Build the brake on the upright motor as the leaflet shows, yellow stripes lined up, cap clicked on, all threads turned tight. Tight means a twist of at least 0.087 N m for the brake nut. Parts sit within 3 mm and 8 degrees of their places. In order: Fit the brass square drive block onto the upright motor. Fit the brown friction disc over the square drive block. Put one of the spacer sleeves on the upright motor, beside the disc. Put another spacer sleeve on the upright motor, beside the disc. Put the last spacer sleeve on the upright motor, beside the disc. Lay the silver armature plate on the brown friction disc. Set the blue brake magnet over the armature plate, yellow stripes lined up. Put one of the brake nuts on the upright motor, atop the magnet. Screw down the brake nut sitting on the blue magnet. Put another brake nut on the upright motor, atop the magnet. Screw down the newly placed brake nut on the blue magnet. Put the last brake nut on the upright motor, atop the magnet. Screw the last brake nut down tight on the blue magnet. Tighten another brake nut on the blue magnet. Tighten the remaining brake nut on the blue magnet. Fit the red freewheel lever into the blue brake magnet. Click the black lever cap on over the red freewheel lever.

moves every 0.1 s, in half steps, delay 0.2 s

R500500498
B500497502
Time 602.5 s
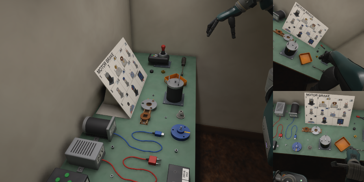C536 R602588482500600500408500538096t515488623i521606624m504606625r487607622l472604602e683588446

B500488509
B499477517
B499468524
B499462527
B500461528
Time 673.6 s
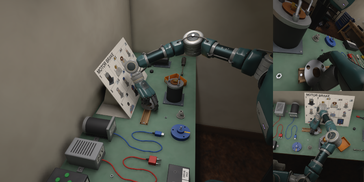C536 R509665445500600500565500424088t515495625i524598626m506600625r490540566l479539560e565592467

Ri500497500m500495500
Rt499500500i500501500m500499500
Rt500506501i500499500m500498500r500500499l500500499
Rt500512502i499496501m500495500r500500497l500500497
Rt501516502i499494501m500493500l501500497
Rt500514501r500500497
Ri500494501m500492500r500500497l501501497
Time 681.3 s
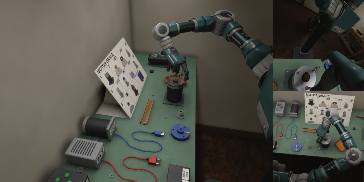C536 R545625453501600501566500424096t516489623i524605625m506606626r490540565l478539559e603575487

R500526385498498502500e458490480
R500532385e450494476
R498538389498498502500e445498472
R499542393e442502469
R498546401496498501500e442508469
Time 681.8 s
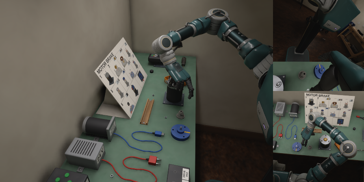C536 R544630427501600501567500425096t516489623i524605625m506606626r490540566l478540559e592572482

R500548411e447512470
R501550427e453514471
R501550441
R501548457
R502546471
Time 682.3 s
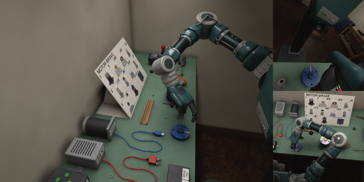C536 R543643401501600500568500426096t516489623i524605625m506606626r490540566l478540559e577573473

R501540484
R501532494500500502500
R502518498
hold
hold
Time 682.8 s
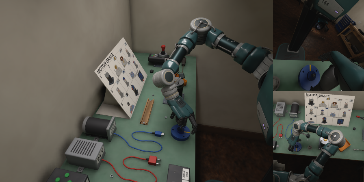C536 R542653396500600500568500426096t516489623i524605625m506606626r490540566l478540559e571578470

hold
R495506497e495500497
R493516497e491504493
R495530497e491512495
R500538498e491520497
R502534498e494520499
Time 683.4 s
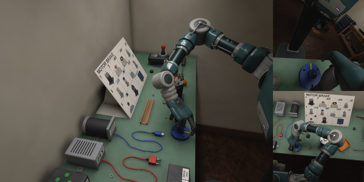C536 R542656396500600500568500426096t516489623i524605625m506606626r490540566l478540559e570579469

R502526498e496516501
R502520498e496512499
R502516498e496510499
R502514498e498508500
R502510498t499507501i500497501m500498500
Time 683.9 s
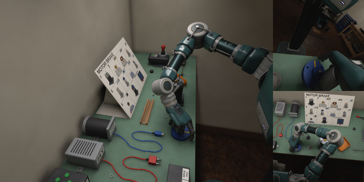C536 R541664396500600500568500426096t516489623i524605625m506606626r490540566l478540559e568583469

Rt499509501i500495501m500496500
Rm500496500
Rt500506500i500496500m500496500
Rt500501500i500496500m500496500
Ri500496500m500496500
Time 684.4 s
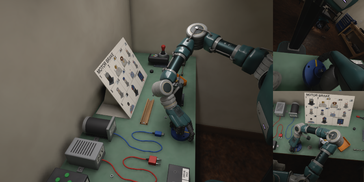C536 R541666396500600500568500426089t515497624i524600626m506602626r490540566l478540559e568584468

Ri500496500m500496500
Ri500497500m500495500
Ri500497500m500495500
Ri500501500m500495500
Rm500495500
Rt500508501i500498500m500498500
Rt501520502i500491501m500493500r500500498l501500498
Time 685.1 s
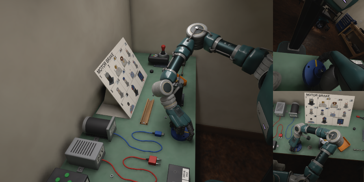C536 R542665396500600500568500426082t515497624i524595626m506594626r490540566l478540559e568584468

Rt501531500i499486501m500487499r500500497
Rt501532499i499485500m500485498l501500497
R502500498r500500497
Ri499485501r500500497l500500498
Rl500500498
Rr500500497l500500498
R502498498
R502484498t502530499r500501497l500501498
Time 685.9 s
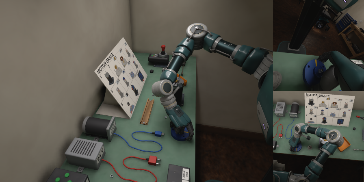C536 R541666396500600500568500426078t515500625i524593626m506593625r490540561l479540556e568584468

R502466500
R501442504e515472508
R502422514m500485499r500501499l500501498e524464512
R501412532e538462522
R504412550e547468529
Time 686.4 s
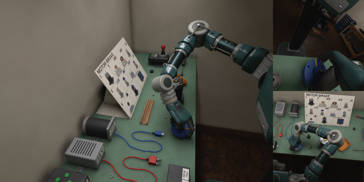C536 R541660397500600500568500426078t515500625i524594626m506593625r490541558l479541553e570581469

R502420566r499501499e554474534
R502428575e554480532
R503436581e553488530
R503442585502498500500e553492528
R504448588e548496525
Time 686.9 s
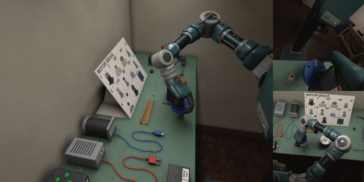C536 R542638413500600499568500426078t515500625i524594626m506593625r490542556l478542551e582573477

R504452590e546496521
R505458592502498500500e542502520
R505464592e535506517
R502472589e529506514
R503480583502498500500e524506510
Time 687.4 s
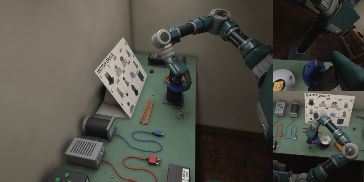C536 R544626438500600499569500428078t515500625i524594626m506593625r490542556l478542551e596572484

R503490570e517506507
R503498558e511508506
R502508540e505510505
R502514524e503510504
R502512510e498506500
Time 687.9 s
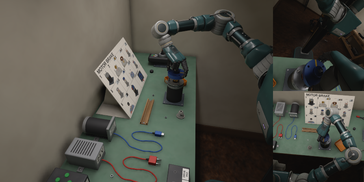C536 R544624458500600499569500428078t515500625i524594626m506593625r490542556l478542551e602574487

hold
hold
hold
R503494495500498498500
R505496495
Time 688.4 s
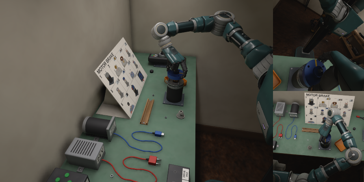C536 R544626460500600500570500428078t515500625i524594626m506593625r490542556l478542551e603576487

hold
R504496497
R502498498t500530499r500501499
R502500498
R502502498
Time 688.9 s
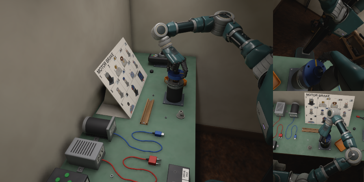C536 R545626460501600500570499429078t515500625i524594626m506593625r490542556l478542551e603576487

R502502498
R502500498
R501500496
hold
hold
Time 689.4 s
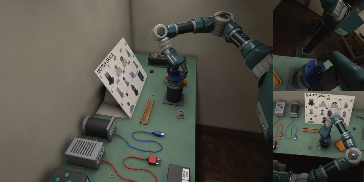C536 R545628460501600500570499429078t515500625i524594626m506593626r490543556l478542551e603576487

hold
hold
hold
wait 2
R501504496
R501514496
